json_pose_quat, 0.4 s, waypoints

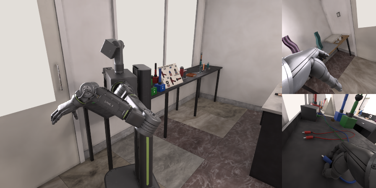R -38 -804 -1, -3 -44 -90, -100 8 0, 11, tips 14 23 91, 14 56 92, 6 36 62, -8 34 55, -18 33 50. L 379 349 351, 17 -30 -94, -98 -12 -14, 81, tips 13 10 103, 18 -89 104, 3 -90 105, -11 -90 102, -24 -88 86. Base. Camera 256 1173 743, -27 -90 -34, -96 29 -1
{"right": {"position": [-0.038, -0.804, -0.001], "rotation": [0.164, 0.661, -0.716, 0.154], "gripper": 0.011, "thumb": [0.014, 0.023, 0.091], "index": [0.014, 0.056, 0.092], "middle": [0.006, 0.036, 0.062], "ring": [-0.008, 0.034, 0.055], "little": [-0.018, 0.033, 0.050]}, "left": {"position": [0.379, 0.349, 0.351], "rotation": [0.056, 0.728, -0.662, 0.168], "gripper": 0.081, "thumb": [0.013, 0.010, 0.103], "index": [0.018, -0.089, 0.104], "middle": [0.003, -0.090, 0.105], "ring": [-0.011, -0.090, 0.102], "little": [-0.024, -0.088, 0.086]}, "base": [0.000, 0.000, 0.000]}

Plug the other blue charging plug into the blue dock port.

{"right": {"position": [-0.038, -0.805, -0.001], "gripper": 0.000, "thumb": [0.015, 0.035, 0.086], "index": [0.016, 0.044, 0.087], "middle": [0.005, 0.036, 0.058], "ring": [-0.008, 0.034, 0.052], "little": [-0.018, 0.033, 0.047]}}
